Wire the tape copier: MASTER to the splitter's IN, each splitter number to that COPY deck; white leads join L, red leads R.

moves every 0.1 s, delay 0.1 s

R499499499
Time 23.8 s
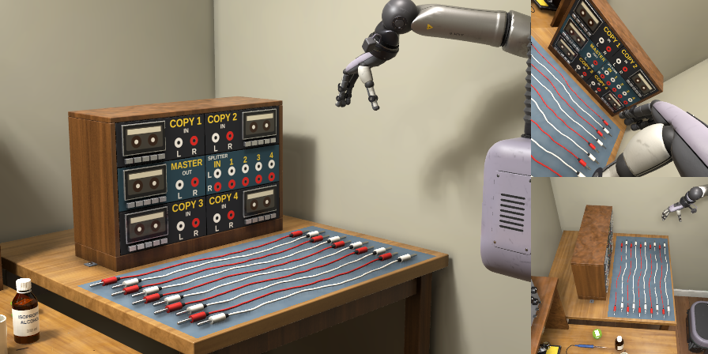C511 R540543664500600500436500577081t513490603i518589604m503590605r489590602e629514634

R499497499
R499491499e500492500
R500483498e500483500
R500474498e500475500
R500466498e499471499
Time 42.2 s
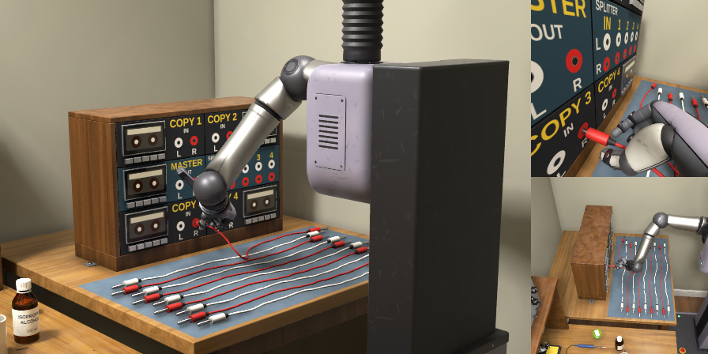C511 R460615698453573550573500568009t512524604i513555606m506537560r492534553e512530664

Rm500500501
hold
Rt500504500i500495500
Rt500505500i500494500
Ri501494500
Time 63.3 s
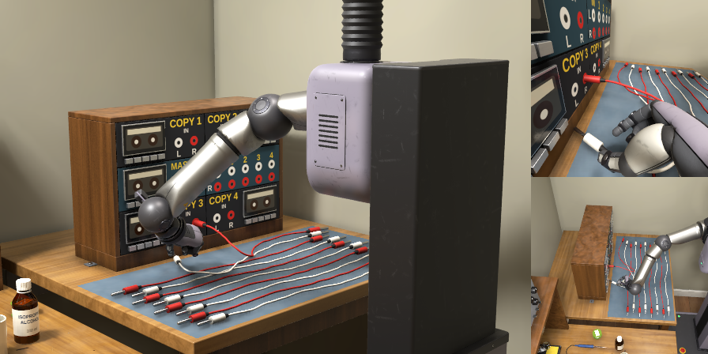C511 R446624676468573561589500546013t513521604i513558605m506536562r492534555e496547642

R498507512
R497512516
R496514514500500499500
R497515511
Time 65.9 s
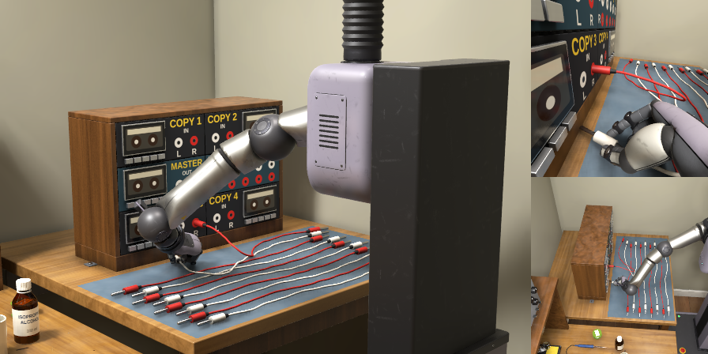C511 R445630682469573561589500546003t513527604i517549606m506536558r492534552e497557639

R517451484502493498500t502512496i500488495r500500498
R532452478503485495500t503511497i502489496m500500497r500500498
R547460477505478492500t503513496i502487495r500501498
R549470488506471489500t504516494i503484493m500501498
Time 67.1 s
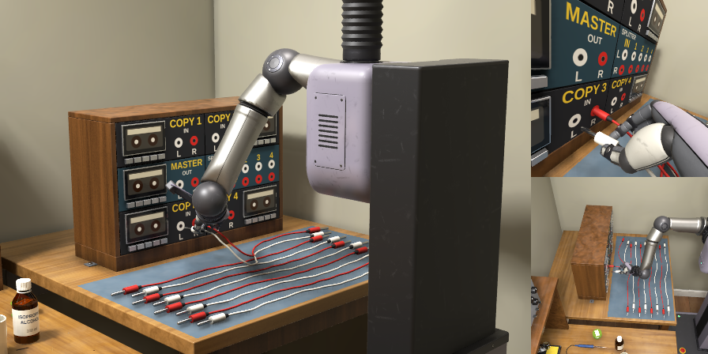C511 R457615687455575549555480581003t514528604i513549606m506538553r492536547e503526654

R499500500
Rt501509497
hold
hold
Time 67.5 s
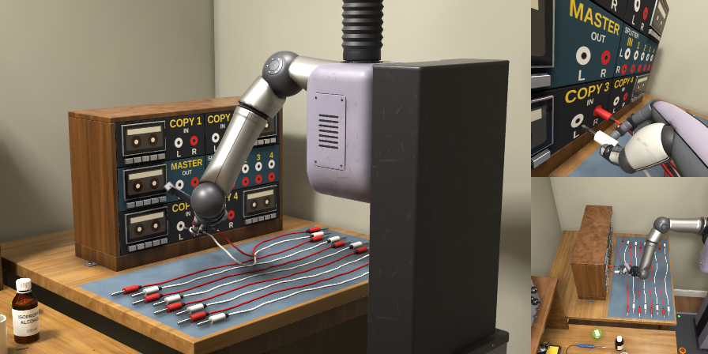C511 R456615687455575549555480581003t515528604i514549605m506538553r492536547e503527654

R498500502502500502500
R495500506503500504500
R491500509
R489500511
R489500511501500501500
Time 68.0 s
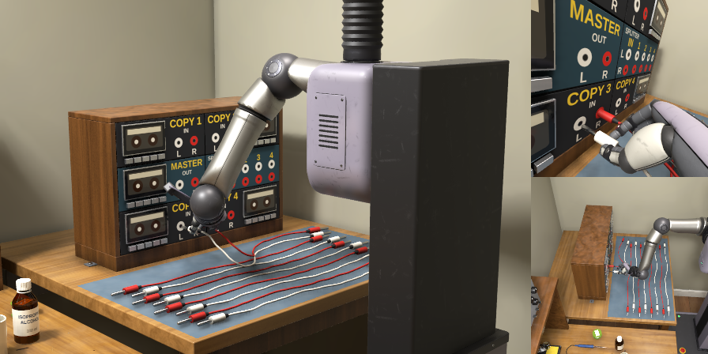C511 R455615689453572551556480580003t515528604i514549605m506538553r492536547e503529654

R490500511
R490499510
R490499509t501511497
R492501507t501513496i502489496
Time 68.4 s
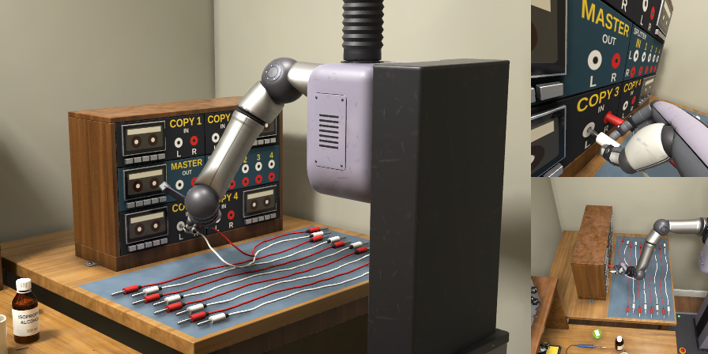C511 R451615692453571551556479580002t515528604i514548605m506538553r492536547e503531654

Rt501515495i502488495
Rt500510497i501491497
Rt499503499i500497499m500500501r500500501
Rm500499503r500499503
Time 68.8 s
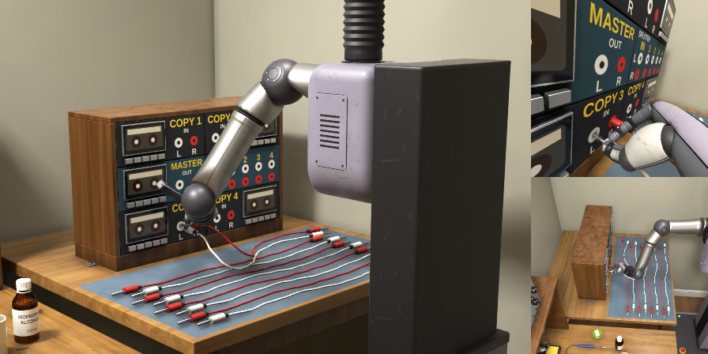C511 R450614694453571552556479580000t515531603i514546604m506538553r492536547e502531654

Rm500499504
Rr500499503
Rt499502500i500499500m500500501r500500501
Rt501500500i500500501m500500498r500501498
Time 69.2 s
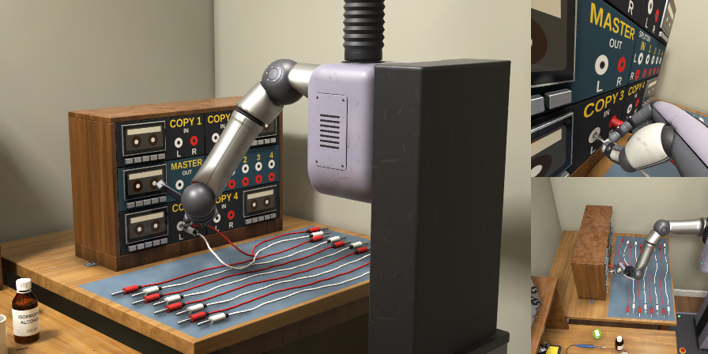C511 R450614694452571552556479580000t515531603i514546604m506537557r492535550e502531654

Rt500499500i500501500m500500498
R499503501t500497500i500503500
hold
hold
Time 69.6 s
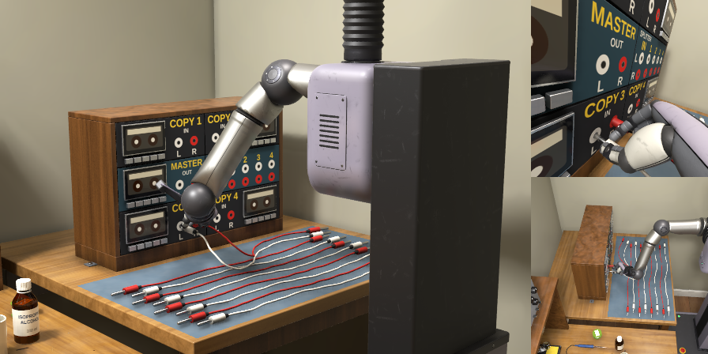C511 R450615694452571552556479580002t516528604i514549605m506537555r492536548e502531654

Rt499499500
hold
hold
Ri499499499
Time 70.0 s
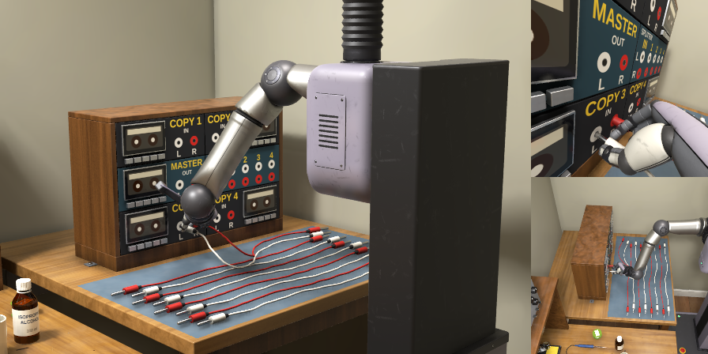C511 R449615694453571551556479580005t515526604i514550605m506537555r492536548e502532654

hold
Ri500499499
R501500497501503501500t499501499
R503501493502509502500
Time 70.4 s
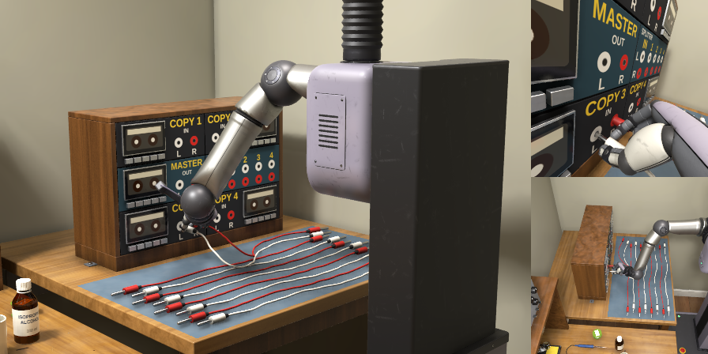C511 R449615694453572551556479580005t515526604i513550604m506537555r492536548e502532654

R505501490504514504500
R506501488505516505500i500498500
R506501489504514504500
Rm500501499
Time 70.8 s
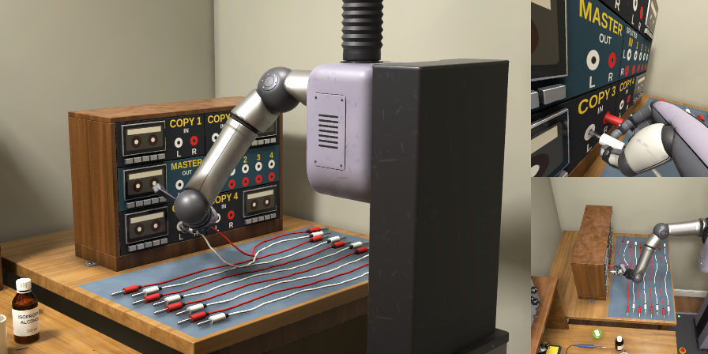C511 R451616692458568560567479571005t515526603i513551604m506537555r492536548e501535652

Rt500501500
hold
Rt500502500i500497499
hold
Rt498501501i500499500m499499509r500498507
Rt499506499i501494498m499499507r500498506
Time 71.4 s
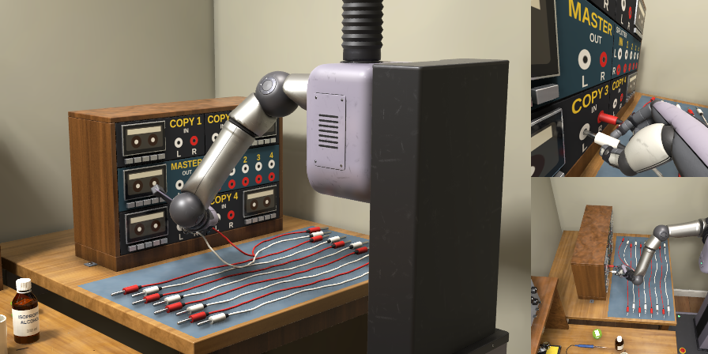C511 R452616691460566563571479567005t515527603i513550604m506538554r492536548e500537650

R500499499t499509498i501491497m500500501r500500501
R499497500498500498500m500500497r500500498
R497496502495501495500i502491497
R495496504495501495500t500508497m500500497r500500498
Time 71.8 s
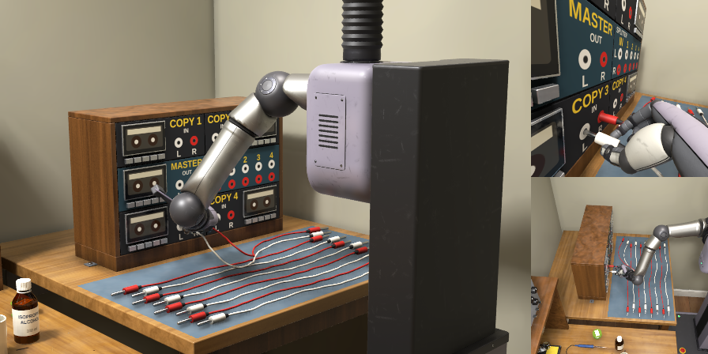C511 R452616691460567563571479567003t514528604i513550604m505537558r492534552e500537650

R493497507r500500498
R491498509t502511496i502488496m500500498r500500498
R491499510t503513496i502486495m500500498r500501498
R492500508t504515495i502484494
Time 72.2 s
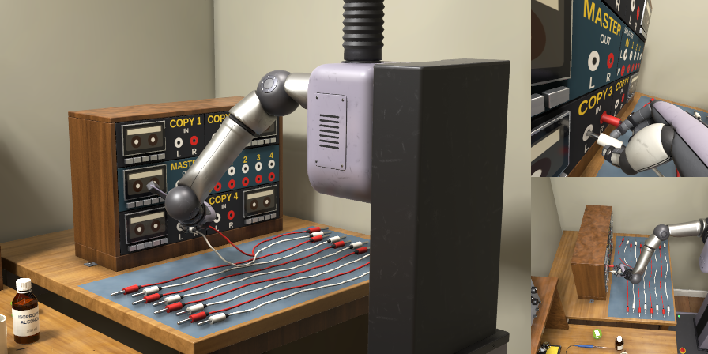C511 R450615692464571560571479567002t512528603i514550604m505537555r492534549e500537651

Rt504517494i502483493m500501498
Rt503515494i502486494r500501499
Rt501510496i502488495m500501500
Rm500500501
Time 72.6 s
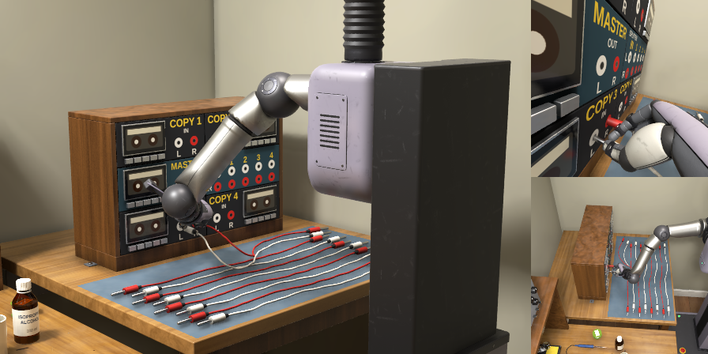C511 R449614694464571561571479567000t515533602i515546604m505538553r492536548e500537650

Rt500511495i502487494r500500501
Rt499506498i500493497r500500501
Rt500499500i499500500m500500499r500500499
Rt501498500i500502500r500500499
Rt501497500i500503500
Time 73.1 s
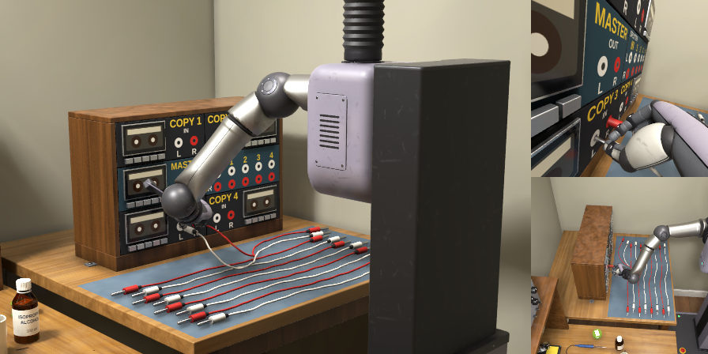C511 R449614694464571561571479567000t515533602i514547604m505538553r492536547e500537650

hold
hold
hold
Rt499499501
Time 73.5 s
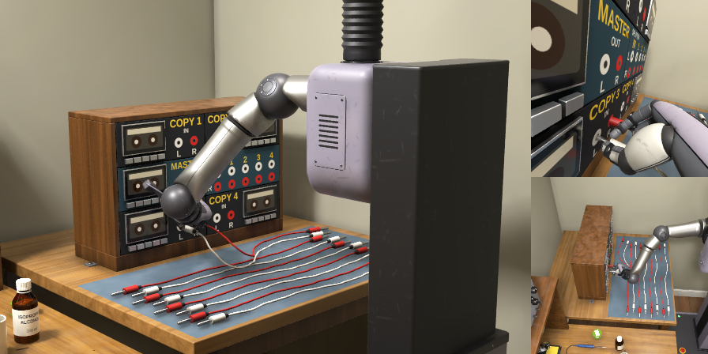C511 R448615694464571560571479567001t516530602i515550604m505538553r492536547e500538650

hold
Ri499499500
R502500497501500501500t499501500
R505501494502500502500
R508502491503500504500i500498499
R510502489504500504500t499502499
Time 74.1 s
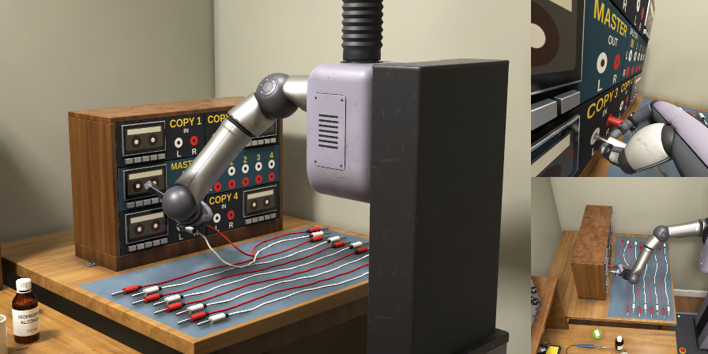C511 R449615694463570561571479567003t515528603i513551605m505538553r492536547e500538650

R509502490504500504500i501497499
hold
R504500496t499503499i501496500
hold
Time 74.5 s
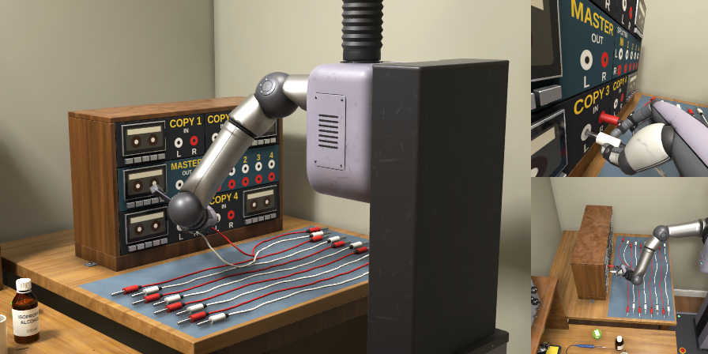C511 R451616691460566564572479566004t515528603i514551604m505538553r492536547e500537650

Ri500495499
Rt499504498i500495498
Rt497501500i499496499m500499510r500498508
Rt499509498i501489496m500499508r500498507
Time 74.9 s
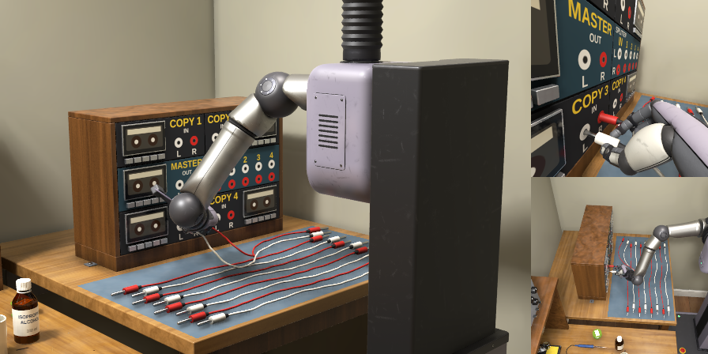C511 R452616691460566564572479566003t515528603i514551605m505537553r492536547e500537650

Rt500518494i503481492m500500503r500499503
Rt501521491i504479490m500500497r500500498
R500499499t501521491i504478490
R499498500497500497500m500500497r500500498
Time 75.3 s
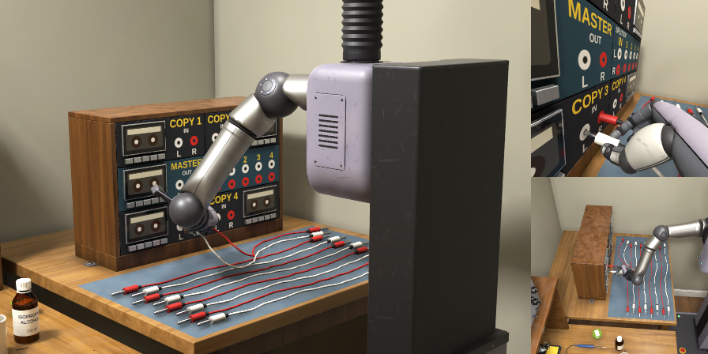C511 R452616691460566564572479566001t515529603i513549604m506536557r492534552e500537650

R498496501495500494500r500500498
R496496504495500494500t500518493i503481492m500500497r500500498
R493497506t500510497i502488496r500501498
R491498509t500509497i500490496m500501498r500501498
